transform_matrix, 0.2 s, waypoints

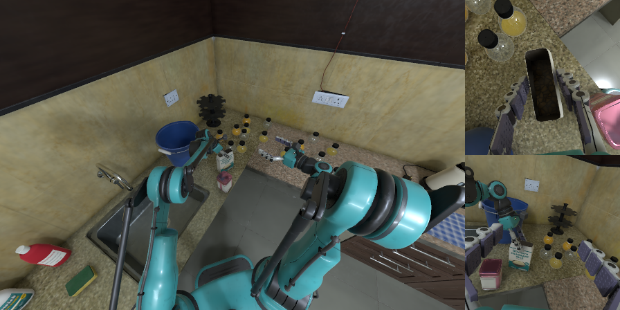R 516 -340 398, 89 43 -12, 44 -90 -1, 116. L 726 -173 160, 17 -47 -87, -94 -34 0, 47. Camera 51 -25 917, 64 -19 -74, -28 -96 0
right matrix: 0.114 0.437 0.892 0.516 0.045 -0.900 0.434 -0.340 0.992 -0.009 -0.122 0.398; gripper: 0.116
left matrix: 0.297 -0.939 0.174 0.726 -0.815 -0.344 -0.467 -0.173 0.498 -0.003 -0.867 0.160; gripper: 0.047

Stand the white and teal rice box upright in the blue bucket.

right matrix: 0.114 0.437 0.892 0.516 0.045 -0.900 0.434 -0.339 0.992 -0.009 -0.122 0.398
left matrix: 0.298 -0.938 0.175 0.726 -0.814 -0.346 -0.468 -0.174 0.499 -0.003 -0.867 0.192; gripper: 0.044
